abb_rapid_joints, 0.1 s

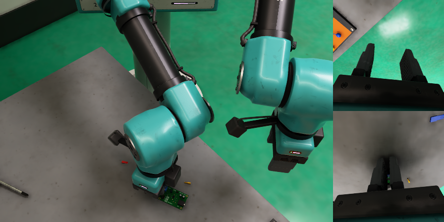R joints -20 78 44 -19 65 -33, 810 25 16, 1 3 -100, -89 46 1, 9. L joints -4 57 60 -22 66 94, 797 259 120, 0 0 -100, -98 17 0, 50. Camera 1102 35 685, -59 2 -81, 3 100 0
T_ROB_R: MoveAbsJ [-19.9,77.8,44.4,-19.3,65.1,-33.4], vmax, fine, tool0;
T_ROB_R: g_MoveTo 8.9;
T_ROB_L: MoveAbsJ [-3.9,57.0,60.3,-22.0,65.7,93.5], vmax, fine, tool0;
T_ROB_L: g_MoveTo 49.8;

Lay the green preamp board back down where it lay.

T_ROB_R: MoveAbsJ [-19.9,77.7,44.4,-19.2,65.1,-33.5], vmax, fine, tool0;
T_ROB_R: g_MoveTo 23.9;
